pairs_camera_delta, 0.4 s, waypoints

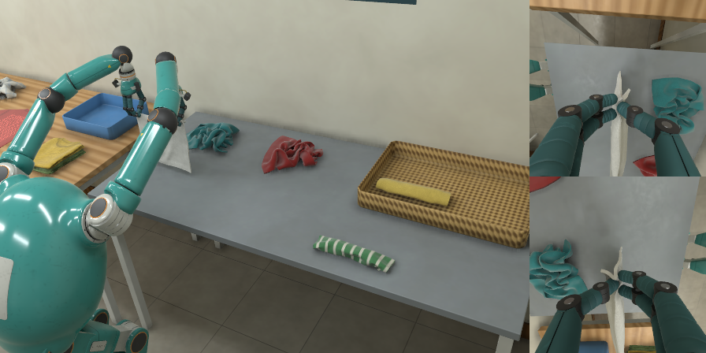R -322 -205 1979, 9 82 57, -50 53 -69, 0, tips 0 -7 143, 12 8 145, -12 7 145. L -493 -248 2069, 10 82 57, 49 -54 68, 0, tips 0 8 143, 12 -8 145, -12 -8 144. Base. Camera 1153, -10 -82 -56

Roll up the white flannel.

R: position x=+0 y=+0 z=+0 rotation rx=+0.0 ry=+0.4 rz=+0.2 thumb thumb_x=+0 thumb_y=+17 thumb_z=-10 index index_x=+0 index_y=-15 index_z=-7 middle middle_x=+0 middle_y=-14 middle_z=-7 | L: position x=+0 y=+0 z=+1 rotation rx=-0.3 ry=+0.2 rz=+0.5 thumb thumb_x=+0 thumb_y=-18 thumb_z=-10 index index_x=+0 index_y=+15 index_z=-7 middle middle_x=+0 middle_y=+15 middle_z=-7 | base forward=+0 left=+0 turn_left=+0.0
